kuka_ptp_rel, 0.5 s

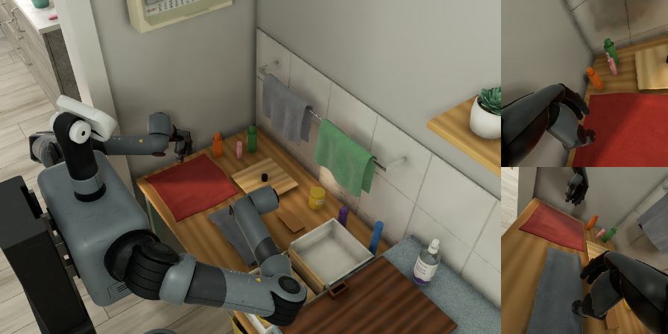R joints 55 47 -74 112 57 -46 16, 501 27 97, -4 -1 -100, 44 90 -3, 44, tips 17 17 124, 26 77 125, 6 77 125, -15 77 121. L joints -14 61 -8 128 24 -78 77, 457 393 116, -3 -10 -100, -76 -64 8, 30, tips 17 -24 124, 26 -70 125, 6 -71 125, -15 -70 121. Torso joints 661. Base. Camera -88 -843 1354, 40 59 -70, 83 -56 0

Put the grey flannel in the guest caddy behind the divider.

R: PTP_REL {A1 3.37, A2 -4.92, A3 -3.15, A4 -7.50, A5 18.22, A6 3.67, A7 -29.71}
R: GRIP(44.1)
L: PTP_REL {A1 -1.21, A2 0.19, A3 1.68, A4 0.06, A5 0.57, A6 0.01, A7 0.23}
L: GRIP(30.1)
